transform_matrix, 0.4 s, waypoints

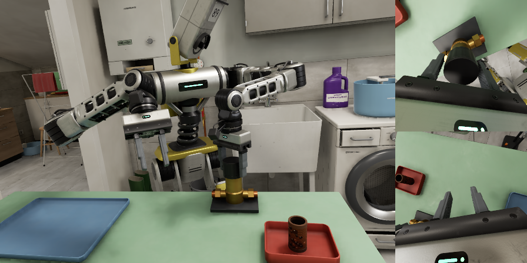R 499 -256 221, 55 -4 -84, -8 -100 0, 40. L 416 -13 117, -1 0 -100, -95 -30 1, 69. Base. Camera 1081 -359 443, -91 33 -26, 37 92 -9
right matrix: 0.835 -0.075 0.546 0.499 -0.065 -0.997 -0.038 -0.256 0.547 -0.003 -0.837 0.221; gripper: 0.040
left matrix: 0.298 -0.954 -0.009 0.416 -0.954 -0.298 0.001 -0.013 -0.004 0.008 -1.000 0.117; gripper: 0.069
base: 0.000 0.000 0.000

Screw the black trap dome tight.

right matrix: 0.835 -0.076 0.545 0.499 -0.065 -0.997 -0.039 -0.256 0.547 -0.003 -0.837 0.221
left matrix: 0.933 -0.359 -0.008 0.416 -0.359 -0.933 -0.003 -0.013 -0.007 0.006 -1.000 0.116
